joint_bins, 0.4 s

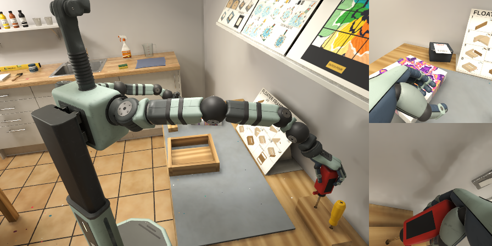R joints 126 69 3 35 39 -9 -24, 327 -853 214, 1 -16 -99, 9 -98 16, 25, tips -17 18 97, 18 51 103, 6 61 105, -11 60 102. L joints 71 7 95 48 26 -7 -44, 634 -110 122, -19 -77 -61, -98 17 10, 34, tips 13 -16 104, 17 -63 106, 3 -62 105, -11 -64 102. Torso joints 832. Base. Camera -398 -810 816, 68 52 -53, 57 -82 -7

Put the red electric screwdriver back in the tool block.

123 129 130 130 125 130 132 31 127 127 129 128 128 127 128 128 128 128 128 128 128 128 128 128 128 128 128 108 128 128 128 128 128 128 128 128 128 128 128 128 128 128 128 128
